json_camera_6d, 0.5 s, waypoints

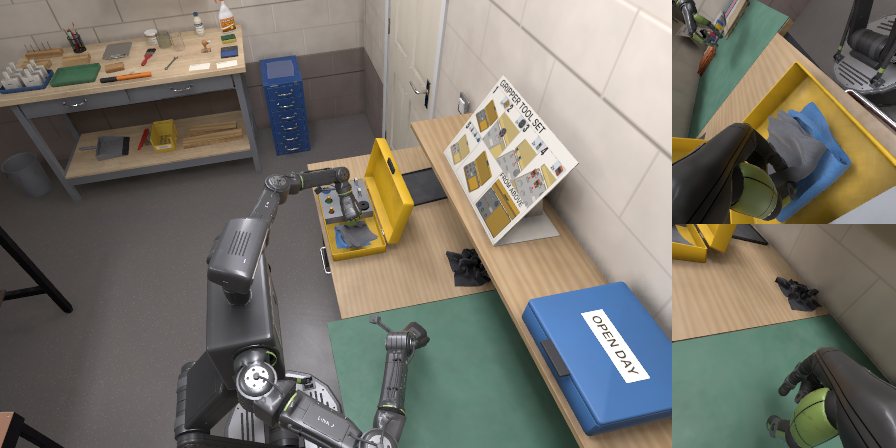R 224 378 1406, -5 61 79, 69 -55 47, 14, tips 15 26 124, 15 67 125, 7 44 74, -10 40 66, -21 39 60. L 65 3 1854, 22 60 77, -20 -74 64, 0, tips 16 -38 123, 17 -54 123, 7 -45 63, -10 -43 56, -22 -42 51. Base. Camera 1397, -6 -68 -73
{"right": {"position": [0.224, 0.378, 1.406], "rotation": [-0.720, -0.570, 0.395, 0.692, -0.551, 0.467], "gripper": 0.014, "thumb": [0.015, 0.026, 0.124], "index": [0.015, 0.067, 0.125], "middle": [0.007, 0.044, 0.074], "ring": [-0.010, 0.040, 0.066], "little": [-0.021, 0.039, 0.060]}, "left": {"position": [0.065, 0.003, 1.854], "rotation": [-0.954, 0.297, 0.044, -0.202, -0.743, 0.638], "gripper": 0.000, "thumb": [0.016, -0.038, 0.123], "index": [0.017, -0.054, 0.123], "middle": [0.007, -0.045, 0.063], "ring": [-0.010, -0.043, 0.056], "little": [-0.022, -0.042, 0.051]}, "base": [0.000, 0.000, 0.000]}

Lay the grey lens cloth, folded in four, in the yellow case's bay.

{"right": {"position": [0.224, 0.379, 1.406], "rotation": [-0.720, -0.571, 0.394, 0.692, -0.551, 0.467], "gripper": 0.014, "thumb": [0.015, 0.026, 0.124], "index": [0.015, 0.067, 0.125], "middle": [0.006, 0.043, 0.074], "ring": [-0.010, 0.041, 0.065], "little": [-0.021, 0.039, 0.060]}, "left": {"position": [0.058, 0.004, 1.856], "rotation": [-0.954, 0.299, 0.034, -0.209, -0.740, 0.639], "gripper": 0.000, "thumb": [0.017, -0.047, 0.120], "index": [0.018, -0.046, 0.120], "middle": [0.007, -0.044, 0.064], "ring": [-0.011, -0.042, 0.056], "little": [-0.021, -0.041, 0.052]}, "base": [0.000, 0.000, 0.000]}
